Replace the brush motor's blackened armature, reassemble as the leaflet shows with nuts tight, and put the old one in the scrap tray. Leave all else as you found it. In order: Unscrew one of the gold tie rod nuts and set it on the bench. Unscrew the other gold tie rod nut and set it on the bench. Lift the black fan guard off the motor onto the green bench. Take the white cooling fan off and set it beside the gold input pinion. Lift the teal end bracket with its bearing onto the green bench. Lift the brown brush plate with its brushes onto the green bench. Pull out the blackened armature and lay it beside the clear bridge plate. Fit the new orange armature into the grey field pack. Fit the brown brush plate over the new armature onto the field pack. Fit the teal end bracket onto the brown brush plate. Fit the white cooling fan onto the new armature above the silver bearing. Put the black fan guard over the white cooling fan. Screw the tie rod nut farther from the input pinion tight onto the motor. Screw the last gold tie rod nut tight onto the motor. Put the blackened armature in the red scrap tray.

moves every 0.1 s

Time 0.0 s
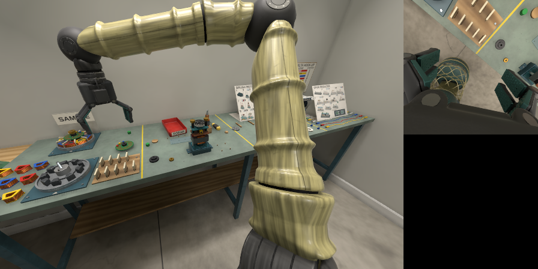C530 R422554355501600500572499570112e541484355 E456530

hold
B500500496
B500500484
B500500468
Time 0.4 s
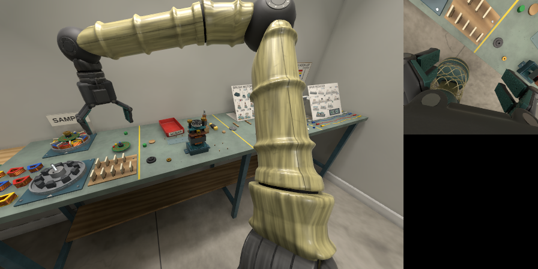C530 R422554355501600500572499570112e539484356 E456530

R502499501 B500500454
B500500443
R501500500 B500500436
R501500499 B500500431
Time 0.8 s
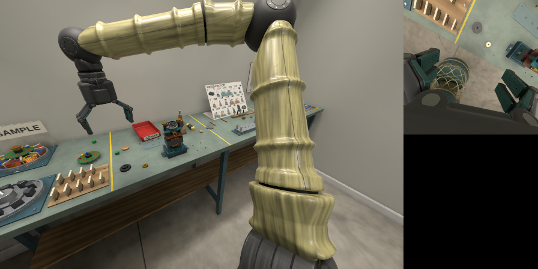C530 R422554356501600500572499570112e538484356 E456530

B500500430
B500500434
B500500441
B500500451
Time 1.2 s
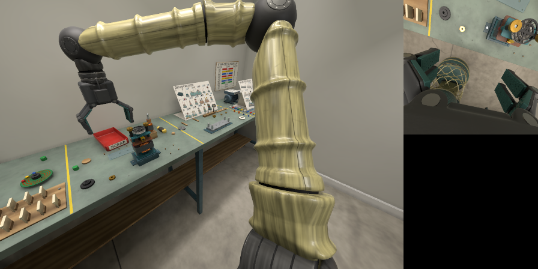C530 R422554356501600500572500570112e539484356 E456530

B500500464
R498500499 B500500479
B503500493
R498500499 B514500500
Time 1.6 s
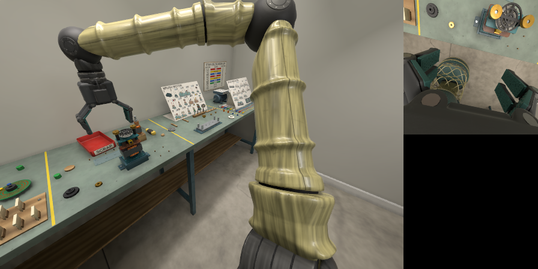C530 R422553355501600500572500570112e541484355 E456530

B528500501
B538500500
B540500500
B533500500
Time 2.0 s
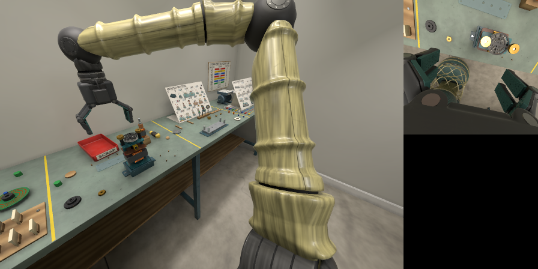C530 R422554355501600500572499570112e543484354 E456530

B518500500
hold
hold
hold
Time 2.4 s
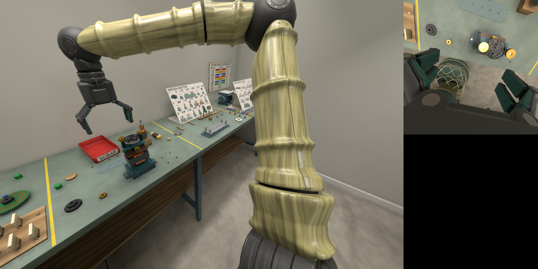C530 R422553355501600500572499570112e541484356 E456530

hold
hold
hold
hold
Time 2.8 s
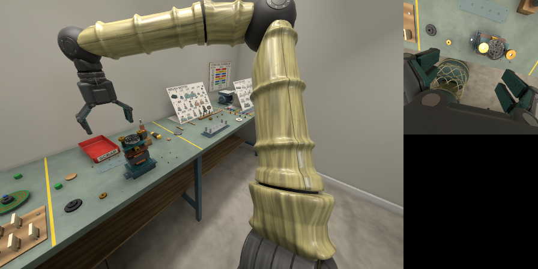C530 R422554355501600500572499570112e541484355 E456530

R499501499
R498500497499501501500
R496499495497501502500
R494499493495501503500
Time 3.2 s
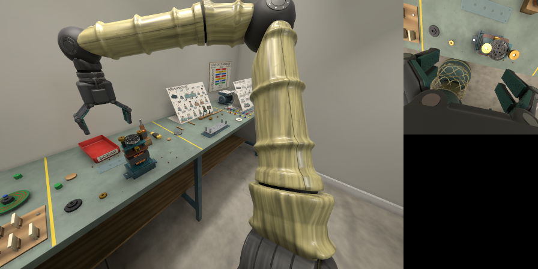C530 R421554354499600497573503569112e541484356 E456530

R493499491494502504500
R491497488494503505500e502501501
R489496485492504506500e503500500
R487495483490504507500e503502502
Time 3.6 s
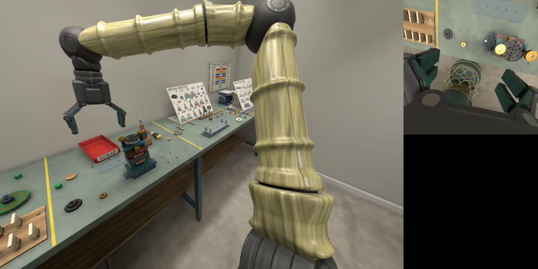C530 R416552348490599486575516564112e542485357 E456530

R486493483489505508500e504504504
R484490482488506509500e504505505
R483488480486507509500e504505506
R481485480485507510500e504506506
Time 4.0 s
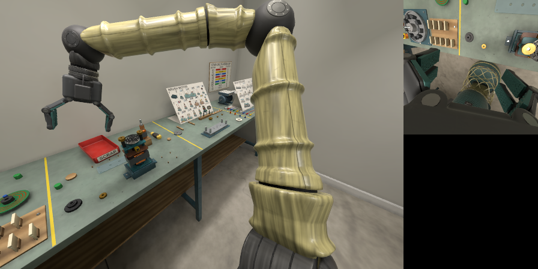C530 R409548340476592470577537551112e543486358 E456530

R480481481484508510500e505507506
R480477481482510510500e506507507
R478473481480511511500e506507507
R478470484479512511500e507508508
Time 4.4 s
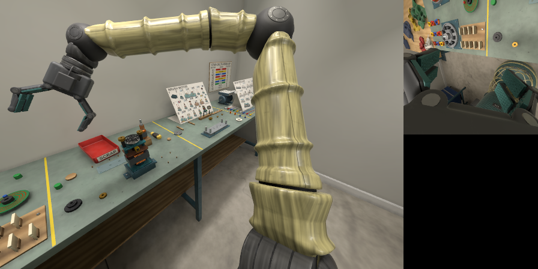C530 R400537332457576452576560526112e545489360 E456530

R478467488478513511500e507509508
R478463491477514510500e507509508
R478460494476515509500e506509508
R479458498474516509500e507509508
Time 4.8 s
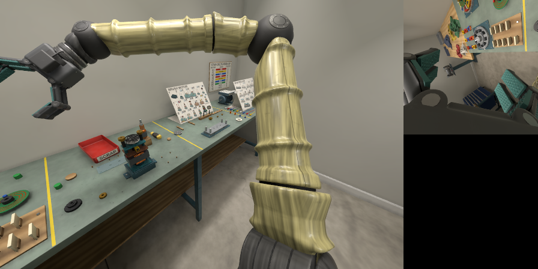C530 R390521328436550442568572486112e547491363 E456530

R480458503473517508500e508508507
R481459507473518507500e507506505
R482462510472519505500e507504503
R483468512472520503500e506502501
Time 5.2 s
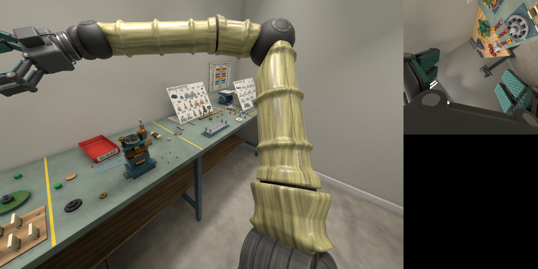C530 R381504332417521448553561441112e549493364 E456530

R484474515472522501500e505500499
R486482516473522499500e505497497
R489491515473522497500e504495495
R492500516474523495500
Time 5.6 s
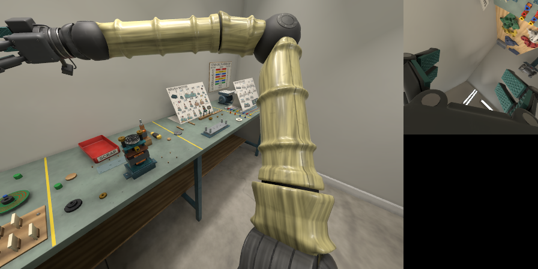C530 R376498338405508469532533411112e551491362 E456530

R495508517475524493500
R499515519476524492500
R503522519478524490500e502489488
R508528520480525489500e502488486
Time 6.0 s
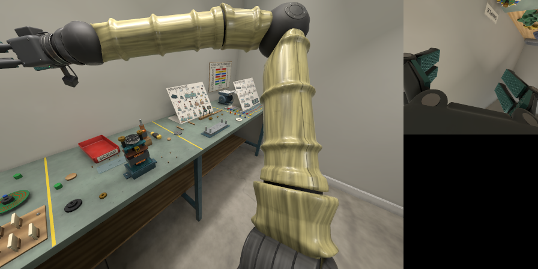C530 R376506348402517505494492400112e552487358 E456530

R513532521482526489500e501487485
R518533522485526488500e500486484
R523534523488526487500e499485483
R527534523491526486500e497485483
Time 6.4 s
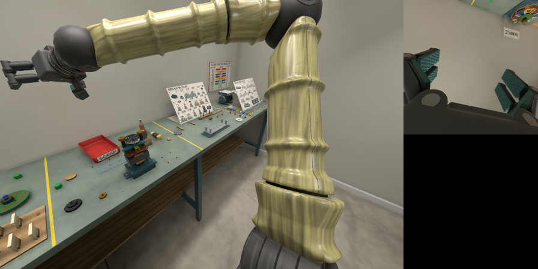C530 R385520358414538535454477414112e553482353 E456530

R531531524493526485500e496485483
R534528524494526485500e494486482
R536522524495527486500e493486482
R538515524493528488500e492487483
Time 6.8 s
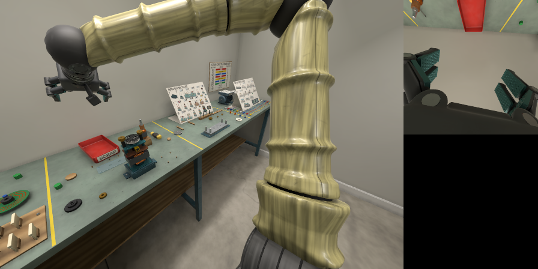C530 R398530368439555557425482437112e551477346 E456530

R538508523490530491500e491488484
R536501521487533494500e488489486
R529493517484535499500e485491489
R521488512482535504500
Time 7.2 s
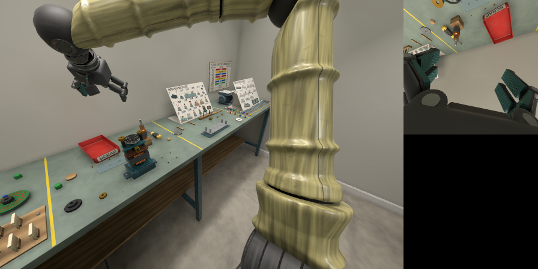C530 R414530377477573564403478490112e548473341 E456530

R515485507481533506500
R510482503482531508500
R506481500483529508500
R504481497483527507500
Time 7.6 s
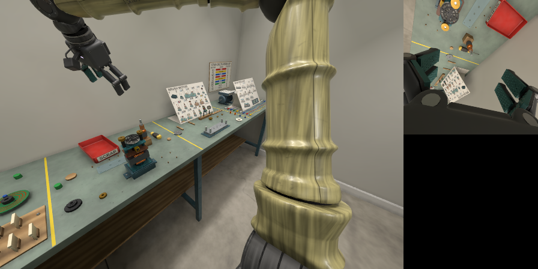C530 R418524378493586551411471535112e542471338 E456530

R503481495484525507500e489500500
R502481493486523506500e490500500
R502481492486521505500e490499499
R501480490487519504500e491499499
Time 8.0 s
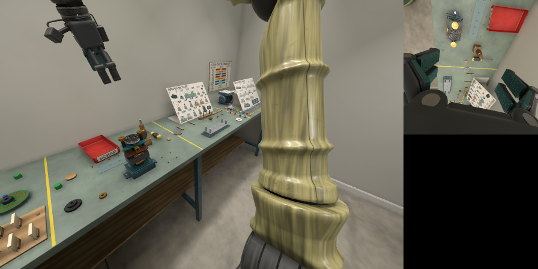C530 R419514375500596529436477573112e538471338 E456530

R500481491488517503500
R500482492489515503500
R500484491490513502500
R500485491491512501500
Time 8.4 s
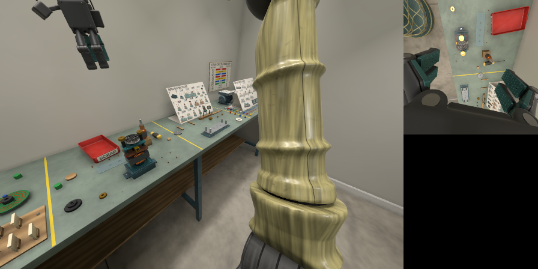C530 R419506371501599513455489589112e535470337 E456530

R499486492492510501500
R499487494493508501500
R500489495494507501500
R500491495495505501500
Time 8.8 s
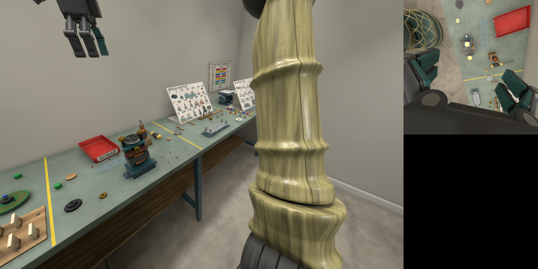C530 R419501369500600503467497594112e533470336 E456530

R500494496497503500500
R500496497498502500500
R500497498499502500500
hold
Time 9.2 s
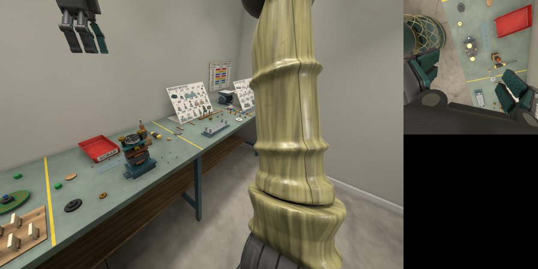C530 R419499368500600500470500595112e532470336 E456530

hold
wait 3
E512501
R499500500 E538504
E569507
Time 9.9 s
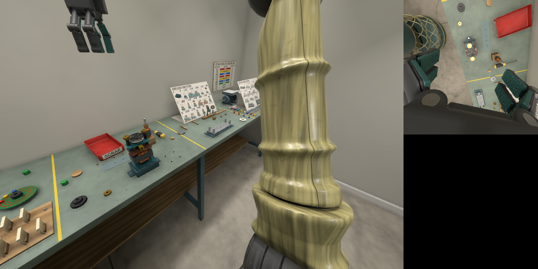C531 R427499372500600500475500597112e537470334 E459530

E591509
E593509
E573507
hold
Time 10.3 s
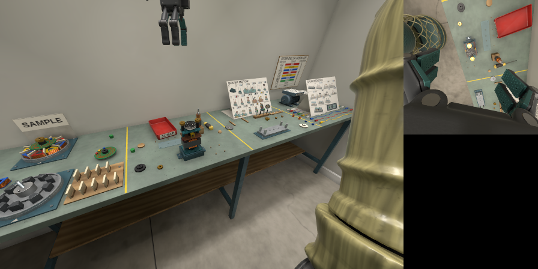C533 R485498389500600500512500599112e574469314 E481533

hold
hold
hold
hold
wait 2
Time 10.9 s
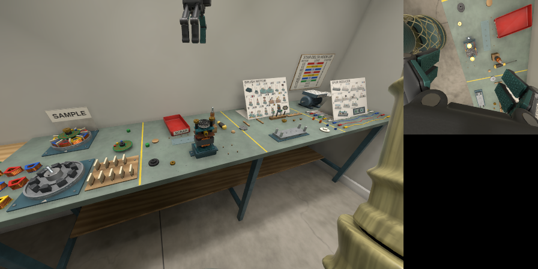C533 R495498390500600500519500598112e579469309 E485533

R500509499500501500460
R499519499500502500460
R500530501500503500460
R500538501500505500460e512506505
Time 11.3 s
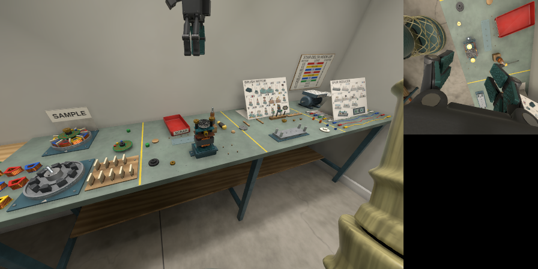C533 R495506390500600500521500598068e581469309 E485533

R500544500500506501474e512506505
R499547500500506501500e510505504
R499546500500506500500
R499547500500506500500
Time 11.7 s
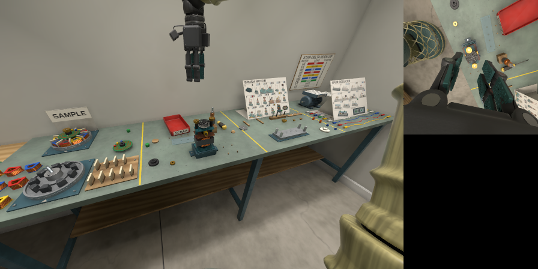C533 R495526390500600500530500595042e586472311 E485533

R499548500500506500500
R500547500500506500500
R499546500500505501500
R499544500500505501500
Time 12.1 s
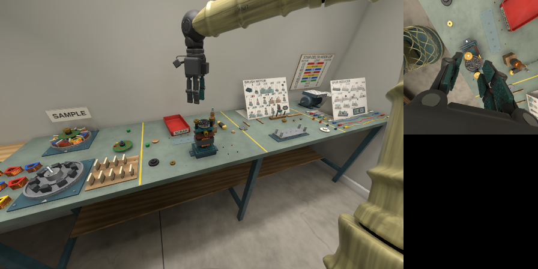C533 R495548390500600500539500592042e587474314 E485533

R500537500500505500500
R499526500500503500500e500505507
R499513499500502500500e502504505
R500504500e501501502
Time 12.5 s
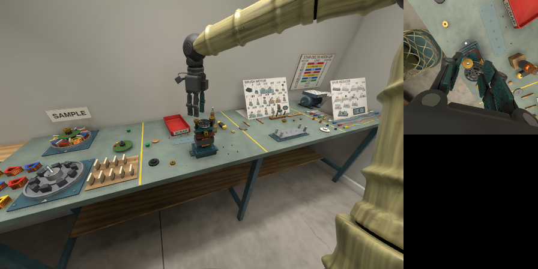C533 R495560390500600500544500590042e586475316 E485533

hold
hold
hold
hold
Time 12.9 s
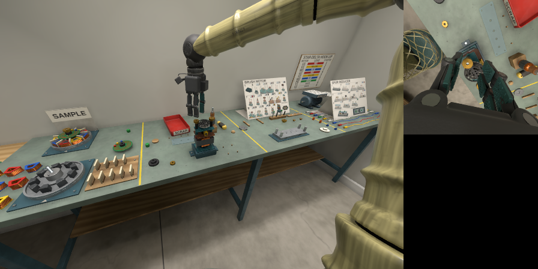C533 R495560390500600500544500590042e586475317 E485533

R500506498
R500512496
R500516496
R499517497500501500500
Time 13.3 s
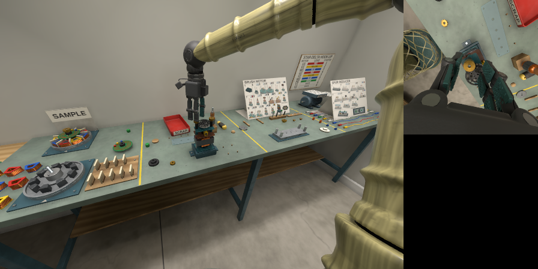C533 R495566389500600500544500590042e587476317 E485533

R499515497
R499511499
R500506500
hold
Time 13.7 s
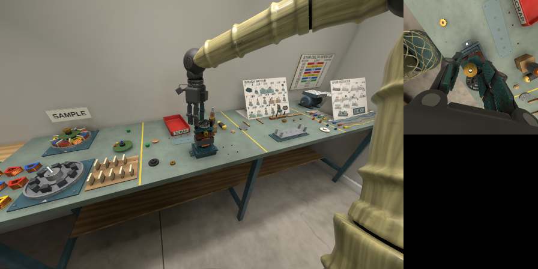C533 R495570388500600500545500589042e586476318 E485533

hold
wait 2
R500499500500500500460
R500499500500500500460
R500500499500500500463
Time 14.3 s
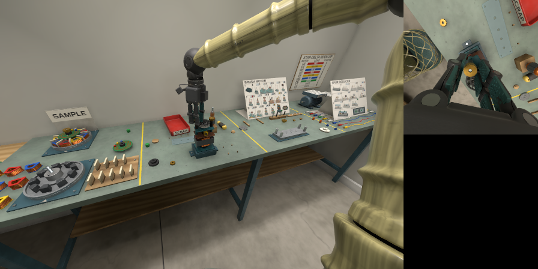C533 R495570388500600500545500589028e586476318 E485533

R500500500
R500500500500496500500
R500500500500477500500
R500500500500456500500
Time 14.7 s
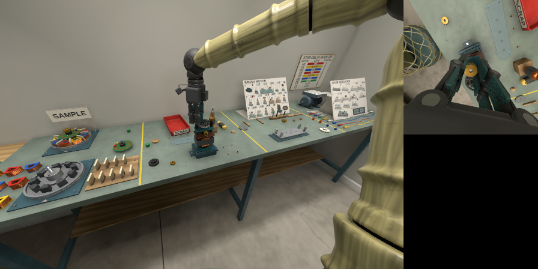C533 R495570388500600500531500595023e588478320 E485533

R500500500500447500500
R500500499500446500500
R500500499500445500500
R500500499500445500500
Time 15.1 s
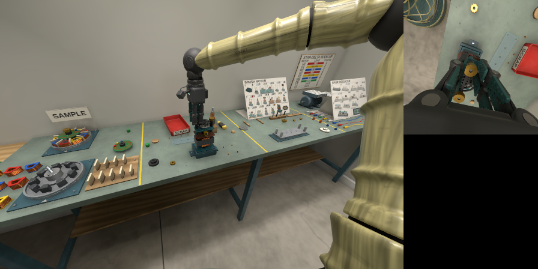C533 R495570388501600500451501587023e597489329 E485533

R500500500500445500500e517528520
R500500500500446500500
R501500500500446501500
R500500500500446500500
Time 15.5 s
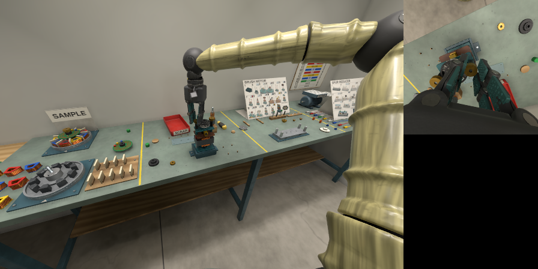C533 R495570388501600500405501533023e603500337 E485533

R500500500500446500500
R500500500500445500500
R500500500500446500500
R501500500500448500500e506522513
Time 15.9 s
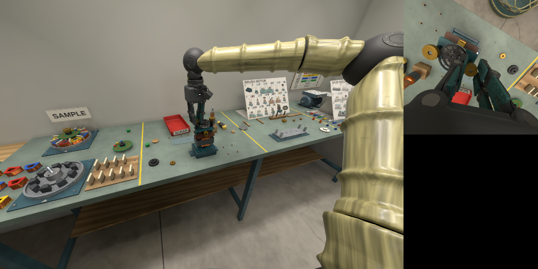C533 R495570388501600500418500443023e606509342 E485533

R501501500500449500500
R500501500500449500500
R500501500500448500500
R500501500500448500500
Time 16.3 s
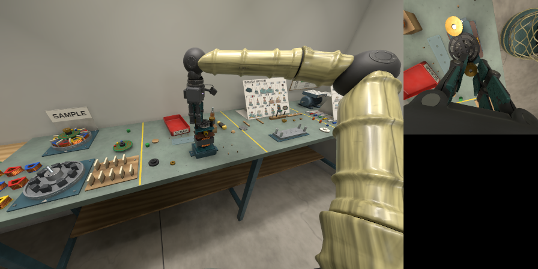C533 R495570388500600500483500402023e608517347 E485533

R500501500500448500500
R501501500500449500500
R501501500500449500500e502518509
R501501499500448500500
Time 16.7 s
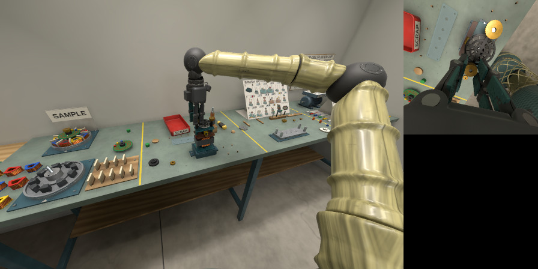C533 R495569388500600500549500413023e608524351 E485533

R501501499500448500500
R500501499501448500500
R500501500501448500500
R501501500500448500500e499516508
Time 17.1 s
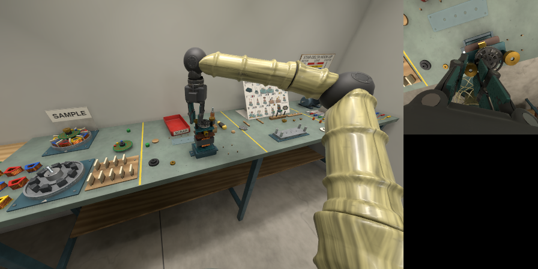C533 R495569388500600500599500485023e609530354 E485533

R501501500500448500500
R501501500500448500500
R501501499500455500500
R501501500500474500500
